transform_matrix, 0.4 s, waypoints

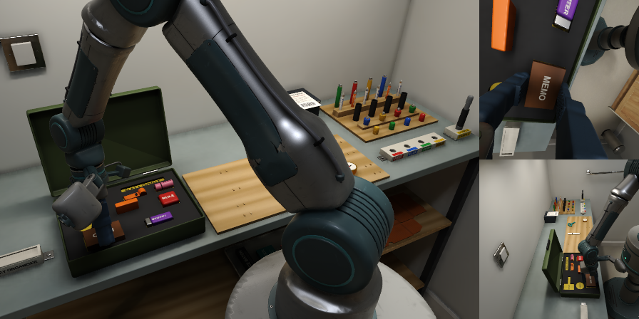R 412 281 926, -21 -1 -98, -98 -3 21, 51. Base. Camera -265 309 1572, 73 -37 -57, -44 -90 2
matrix: 0.035 -0.977 -0.208 0.412 -0.999 -0.034 -0.009 0.281 0.001 0.209 -0.978 0.926; gripper: 0.051
base: 0.000 0.000 0.000

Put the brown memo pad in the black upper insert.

matrix: 0.035 -0.977 -0.208 0.411 -0.999 -0.033 -0.009 0.281 0.002 0.209 -0.978 0.926; gripper: 0.066
